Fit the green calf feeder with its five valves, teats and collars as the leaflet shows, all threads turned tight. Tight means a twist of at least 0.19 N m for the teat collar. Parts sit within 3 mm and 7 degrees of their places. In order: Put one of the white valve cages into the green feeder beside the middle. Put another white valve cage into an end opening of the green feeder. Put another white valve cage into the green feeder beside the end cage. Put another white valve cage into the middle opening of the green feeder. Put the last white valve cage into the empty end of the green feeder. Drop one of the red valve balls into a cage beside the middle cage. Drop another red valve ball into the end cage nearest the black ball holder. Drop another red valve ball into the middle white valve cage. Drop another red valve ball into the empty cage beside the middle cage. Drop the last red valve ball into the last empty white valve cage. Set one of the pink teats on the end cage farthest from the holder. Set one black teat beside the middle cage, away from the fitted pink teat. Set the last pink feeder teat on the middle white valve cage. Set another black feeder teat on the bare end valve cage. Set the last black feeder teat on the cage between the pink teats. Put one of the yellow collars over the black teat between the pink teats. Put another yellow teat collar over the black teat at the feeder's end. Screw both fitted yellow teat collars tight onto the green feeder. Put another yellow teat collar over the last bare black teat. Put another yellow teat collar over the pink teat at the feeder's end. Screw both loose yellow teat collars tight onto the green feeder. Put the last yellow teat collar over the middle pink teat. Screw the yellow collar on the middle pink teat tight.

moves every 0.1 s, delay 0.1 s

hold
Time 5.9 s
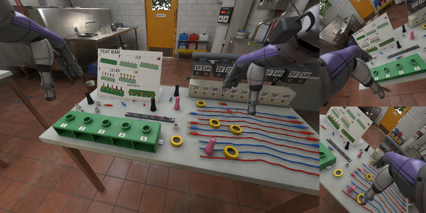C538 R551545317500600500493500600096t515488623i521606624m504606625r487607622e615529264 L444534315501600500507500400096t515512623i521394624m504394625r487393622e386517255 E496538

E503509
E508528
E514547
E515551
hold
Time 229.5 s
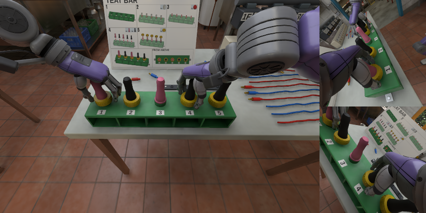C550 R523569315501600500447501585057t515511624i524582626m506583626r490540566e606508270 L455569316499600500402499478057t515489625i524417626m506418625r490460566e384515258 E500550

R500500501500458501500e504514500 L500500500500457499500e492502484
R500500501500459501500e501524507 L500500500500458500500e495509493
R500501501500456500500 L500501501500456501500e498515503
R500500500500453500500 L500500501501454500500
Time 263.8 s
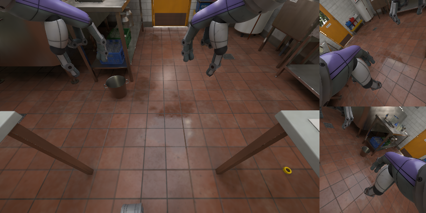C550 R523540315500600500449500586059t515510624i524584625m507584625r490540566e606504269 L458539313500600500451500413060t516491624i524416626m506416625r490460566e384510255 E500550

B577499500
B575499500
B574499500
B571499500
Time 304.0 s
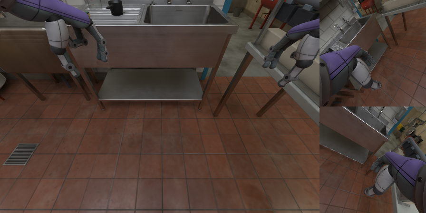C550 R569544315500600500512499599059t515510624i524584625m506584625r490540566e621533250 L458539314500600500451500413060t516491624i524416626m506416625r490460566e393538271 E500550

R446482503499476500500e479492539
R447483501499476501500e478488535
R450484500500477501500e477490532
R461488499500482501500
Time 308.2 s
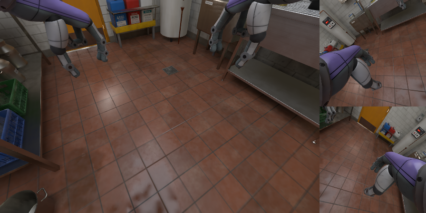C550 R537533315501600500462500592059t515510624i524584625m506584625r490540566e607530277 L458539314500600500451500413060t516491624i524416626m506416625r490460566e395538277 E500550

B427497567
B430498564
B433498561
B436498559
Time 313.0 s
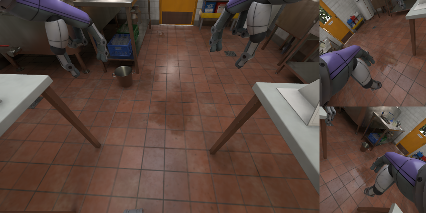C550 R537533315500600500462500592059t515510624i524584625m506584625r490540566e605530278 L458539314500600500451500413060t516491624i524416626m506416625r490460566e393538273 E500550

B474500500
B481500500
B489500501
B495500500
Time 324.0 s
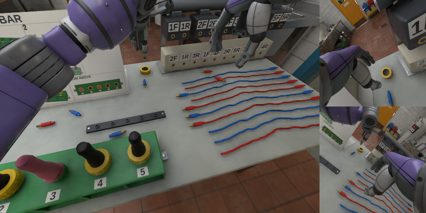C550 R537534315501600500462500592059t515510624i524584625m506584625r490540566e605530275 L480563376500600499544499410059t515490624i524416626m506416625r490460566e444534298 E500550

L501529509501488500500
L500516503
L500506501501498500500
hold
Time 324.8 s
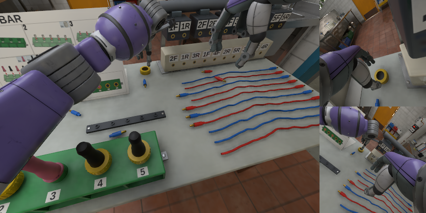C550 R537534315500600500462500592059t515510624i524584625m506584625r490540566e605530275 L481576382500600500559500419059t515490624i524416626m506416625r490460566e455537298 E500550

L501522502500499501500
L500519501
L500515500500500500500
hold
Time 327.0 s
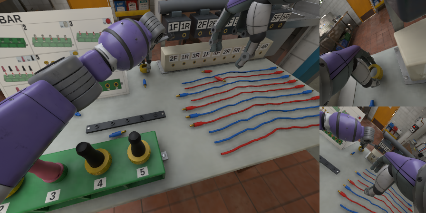C550 R537534315500600500462500592059t515510624i524584625m506584625r490540566e605530275 L481583382500600500552500415044t515484624i524425625m506424625r490460561e452542297 E500550

L495458465500529500500r500499497e444495493
L494462460499530500500e448497489
L494465457499530500500e454497487
L494468455499530500500r500499499e457495485
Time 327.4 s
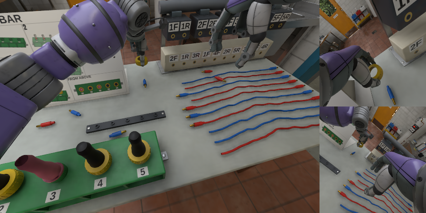C550 R537533315500600500462500592059t515510624i524584625m506584625r490540566e605530275 L479567369499600501516501401044t515484624i524425625m506424625r490459557e430540295 E500550

L494471454499530500500
L494472454498529500500
L494472454498529500500r500499499
L494472453499530499500
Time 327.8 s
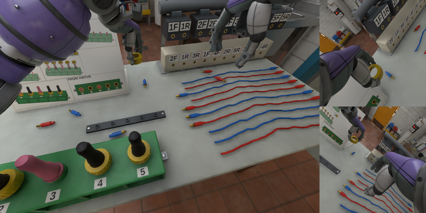C550 R537533315500600500462500592059t515510624i524584625m506584625r490540566e605530275 L477555351499600501474501403044t515484624i524425625m506424625r490458556e414538288 E500550

L493472453499530499500
L493472453498530500500
L494472453498530500500
L495474456499528500500
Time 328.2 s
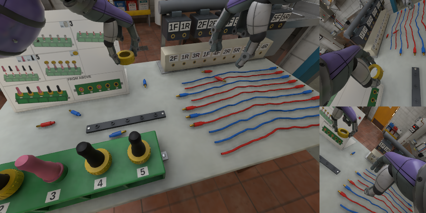C550 R537533315500600500462500592059t515510624i524584625m506584625r490540566e605530275 L474543331500600501437501422044t515484624i524425625m506424625r490457555e405536282 E500550

L495477463499523500500
L496483473499518500500e493493495
L498491486
L500496494499504499500
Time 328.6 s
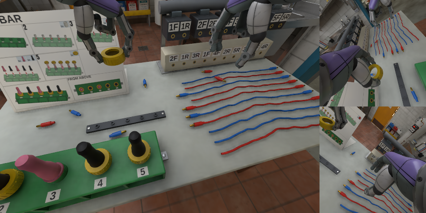C550 R537533315500600500462500592059t515510624i524584625m506584625r490540566e605530275 L472534316500600501415500447044t515484624i524425625m506424625r490457555e401533279 E500550

L501499499
L501500501499500500500
L500500501
L500500500
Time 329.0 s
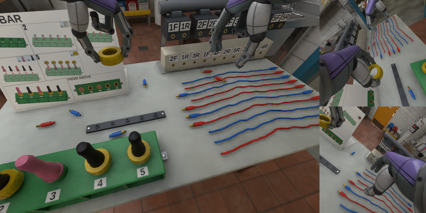C550 R537534315500600500462500592059t515510624i524584625m506584625r490540566e605530275 L472533315500600501413500450044t515484624i524425625m506424625r490457555e400532279 E500550

B499500501
B492501507
B478503519
B462505533
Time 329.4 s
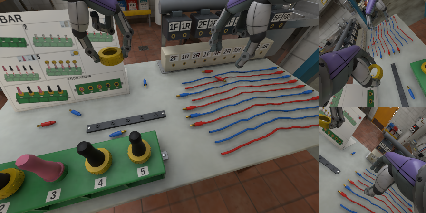C550 R537534315500600500462500592059t515510624i524584625m506584625r490540566e605530275 L472533315500600500414500450044t515484624i524425625m506424625r490457555e400532278 E500550

B448506545
B441506550
B440505552
B443505549
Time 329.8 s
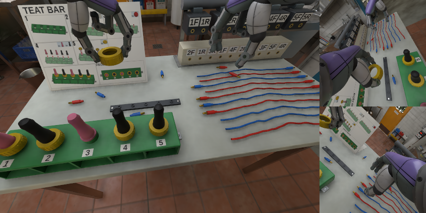C550 R537533315501600500462500592059t515510624i524584625m506584625r490540566e605530275 L472533315500600500414500450044t515484624i524425625m506424625r490457555e401532279 E500550

B453505541
B466504530
B482502517
hold
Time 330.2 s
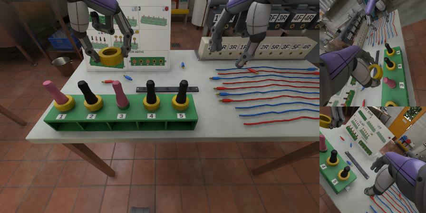C550 R537533315501600500462500592059t515510624i524584625m506584625r490540566e605530276 L472533315500600501414500450044t515484624i524425625m506424625r490457555e401533280 E500550

hold
hold
hold
hold
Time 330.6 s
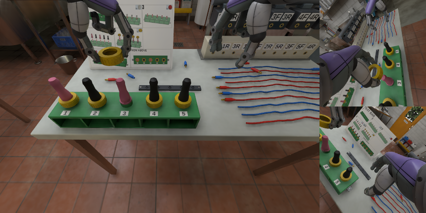C550 R537534315500600500462500592059t515510624i524584625m506584625r490540566e605530275 L472533315500600500414500450044t515484624i524425625m506424625r490457555e400532279 E500550

hold
hold
L501511501500493500500
L502524501500486500500
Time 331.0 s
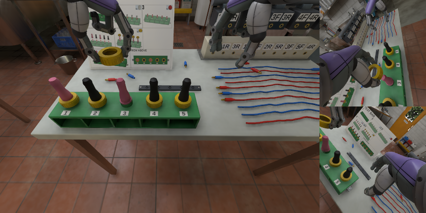C550 R537534315500600500462500592059t515510624i524584625m506584625r490540566e605530275 L472533315500600500414500450044t515484624i524425625m506424625r490457555e400532279 E500550

L502534501500481500500
L501538500500479500500
L500540500500477500500
L500541500500477499500
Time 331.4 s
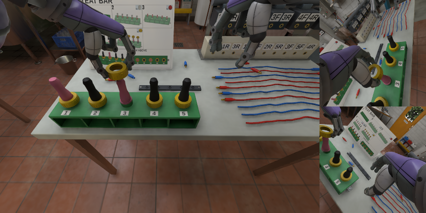C550 R537534315500600500462500592059t515510624i524584625m506584625r490540566e605530275 L473545315500600500428500431044t515484624i524425625m506424625r490457555e397537276 E500550

L500537500500479499500
L500532499500482500500
L499526500500484501500
L500521500500484500500
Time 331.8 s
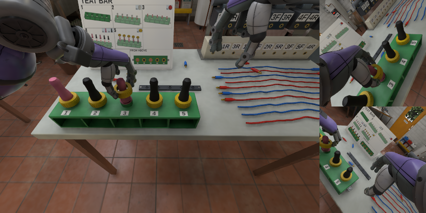C550 R537534315500600500462500592059t515510624i524584625m506584625r490540566e605530275 L473561315500600500452500412044t515484624i524425625m506424625r490457555e396544272 E500550

L500513500500470500500
L500505499500455500500e524490525
L501499500501450500500e529472532
L501498500501451501500e530459532
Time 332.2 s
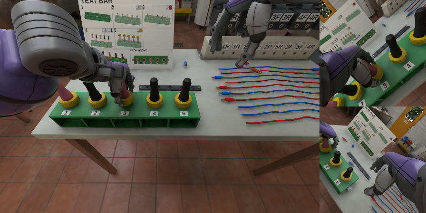C550 R537534315501600500462500592059t515510624i524584625m506584625r490540566e605530275 L473567315501600499492499400044t515484624i524425625m506424625r490457555e401546277 E500550

L501499500500451501500e532440529
L500499500500448500500e533426522
Re501500499 L499499500500446500500e538431515
L499499500500444500500e541447511
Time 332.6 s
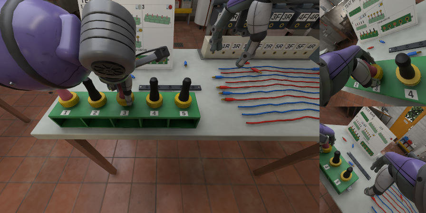C550 R537533315501600500462500592059t515510624i524584625m506584625r490540566e605530275 L473567315500600500558500419044t515484624i524425625m506424625r490457555e413523288 E500550

L499500500500455501500e533467507
L500502500500475500500e519483503
L500504500e507492500
L500505500500500500500e503493499
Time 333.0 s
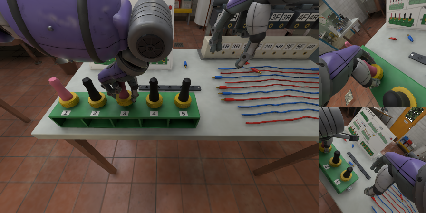C550 R537534315500600500462500592059t515510624i524584625m506584625r490540566e605530275 L473567315500600500594500467044t515484624i524425625m506424625r490457555e426508291 E500550

L500503500e501495499
Le500496499
hold
L500501500
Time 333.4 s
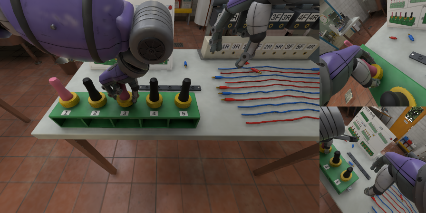C550 R537534315500600500462500592059t515510624i524584625m506584625r490540566e605530275 L473568315500600500594500467044t515484624i524425625m506424625r490457555e426506291 E500550

hold
L500501500500503500500t502477495i498511498
L500500500500519500500e489493494
L500500500500539500500
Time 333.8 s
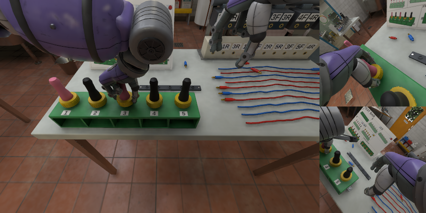C550 R537534315500600500462500592059t515510624i524584625m506584625r490540566e605530275 L473568315500600500594500466044t515484624i524425625m506424625r490457555e426505291 E500550

L500500499500552500500e464494482
L500500499500554500500
L500500499499555500500t498477495i499513498e454504473
L500501499499555500500
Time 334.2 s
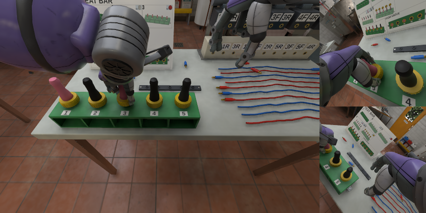C550 R537534315500600500462500592059t515510624i524584625m506584625r490540566e605530275 L473568315500600500556500417044t517483624i524424625m506424625r490457555e415504285 E500550

L500501499500555500500e451512465
L500501499500554500500
L499501499500554500500
L499501499499552499500
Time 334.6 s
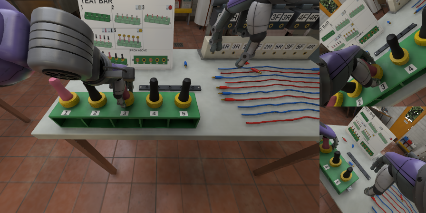C550 R537534315500600500462500592059t515510624i524584625m506584625r490540566e605530275 L473568315499600500483499401044t516483624i524424625m506423625r490457555e397508272 E500550

L499501499499549499500e484509482
L500501500500546499500
L500501500500545500500
L500501500500546500500e502524510
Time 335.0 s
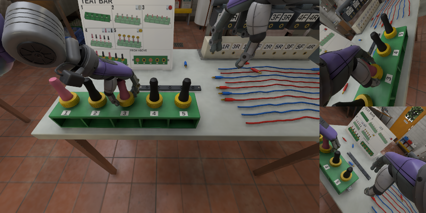C550 R537534315500600500462500592059t515510624i524584625m506584625r490540566e605530275 L473568315500600500425499434044t515483624i524424625m506423625r490457555e389512265 E500550

L500501500499548500500
L500501500499550500500
L500501500500553500500
L500501500500554500500e529508531
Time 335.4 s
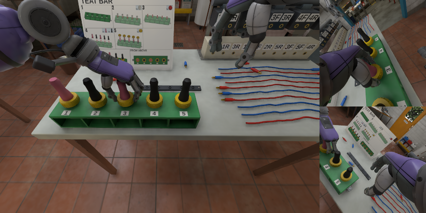C550 R537534315500600500462500592059t515510624i524584625m506584625r490540566e605530275 L473569315500600500400500495044t515483624i524425625m506424625r490457555e392520271 E500550

L501501500499553500500
L501500500499535500500
L501500500500515500500
hold
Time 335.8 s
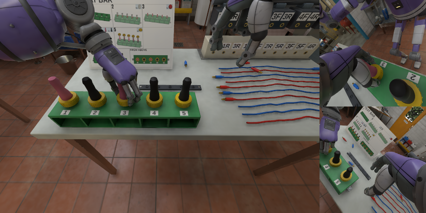C550 R537533315501600500462500592059t515510624i524584625m506584625r490540566e605529275 L473568315501600499418501558044t516484624i524426625m506424625r490457555e403523281 E500550

hold
L501500500500500501500t500480496i499508498m500508498
Lt500492499i499503499m500503499
Lt500501500i500499500m500499500
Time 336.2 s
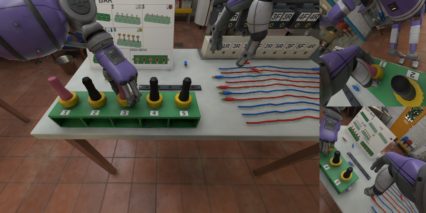C550 R537533315500600500462500592059t515510624i524584625m506584625r490540566e605529275 L473568315501600499420501560044t516484624i524426625m506424625r490457555e404523282 E500550

Lt500501500i500499500
Lt500501500i500498500m500498500
L500501501501496500500t500501500i500497500m500497500
L500501500501479501500t499504500i500494500m500495500r500500501e485495487
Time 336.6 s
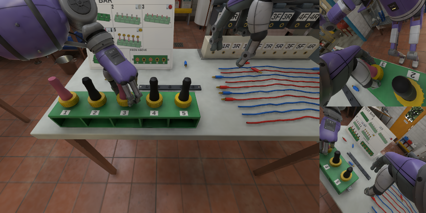C550 R537533315500600500462500592059t515510624i524584625m506584625r490540566e605529276 L473568315500600500420500560049t516487624i524424625m506423625r490457555e404523282 E500550

L500500499500459501500r500501505
L499499499500448500500t499501500r500502507e469490469
L499501500500446499500m500499500r500502507
L500499501501448499500r500501505
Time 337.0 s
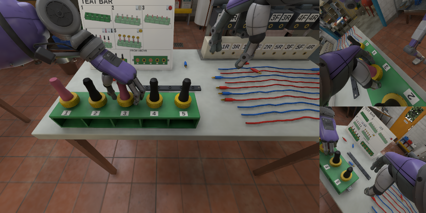C550 R537534315500600500462500592059t515510624i524584625m506584625r490540566e605530275 L473569315499600500400499507057t515490624i524418625m506418625r490459561e396522274 E500550

L500500500501452499500t500499500
L500499500501454500500r500500502e492486486
L500500500500454500500
L500499501500454499500e504496503
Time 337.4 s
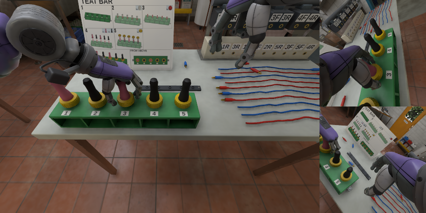C550 R537534315500600500462500592059t515510624i524584625m506584625r490540566e605529275 L473569315499600500418499443056t515489624i524418625m506418625r490460565e389516265 E500550

L501499501501451499500
L500500501501449500500
L500500501501446500500
L500499501501445500500
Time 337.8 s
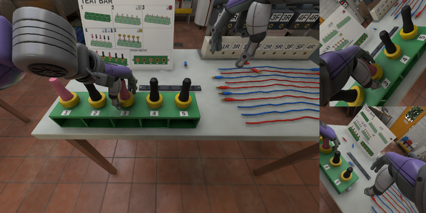C550 R537534315500600500462500592059t515510624i524584625m506584625r490540566e605530275 L473569315500600500473500404056t515489624i524418625m506418625r490460566e392514269 E500550

L500499501500445500500e546483536
L500500501500446500500
L500500500500446501500e551477527
L500501499499446501500e551472520
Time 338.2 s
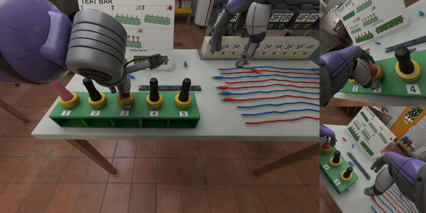C550 R537534315501600500462500592059t515510624i524584625m506584625r490540566e605530275 L473569315501600500548500412056t515489624i524418625m506418625r490460566e408510283 E500550

L499499500500446501500e549470513
L500499500500451501500e542475508
L500500500500470501500
L500500500
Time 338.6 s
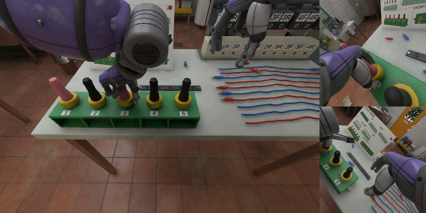C550 R537534315501600500462500592059t515510624i524584625m506584625r490540566e605530275 L473569315500600500593500463056t515489624i524418625m506418625r490460566e427499289 E500550

hold
hold
Lt500496500i500504500m500504500
Lt500495500i500505500m500505500
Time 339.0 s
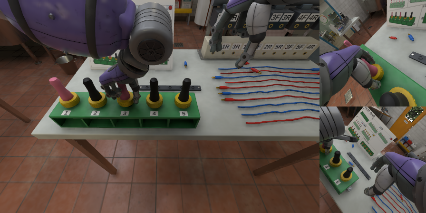C550 R537534315500600500462500592059t515510624i524584625m506584625r490540566e605530275 L473569315500600500594500467056t515489624i524418625m506418625r490460566e429498289 E500550

Lt500495500i500505500m500505500
Lt500496500i500505500m500505500
Lt500501500i500501500m500505500
L500500500500503500500t500492499i499503500m500503499r500500499
L500500500500521500500t501483497i499507499m500506498r500500497e489495494
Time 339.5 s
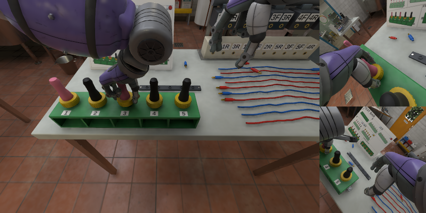C550 R537534315500600500462500592059t515510624i524584625m506584625r490540566e605530275 L473569315500600500594500466048t515486625i524423625m506424625r490460566e429498289 E500550

L500500500500541500500t501475495i499511498m500509497
L500500500500552500500t501477495m500510497r500500497
L500500500499553500500t501476495i499513498m500512497r500500497
L501500500499554500500e449516477
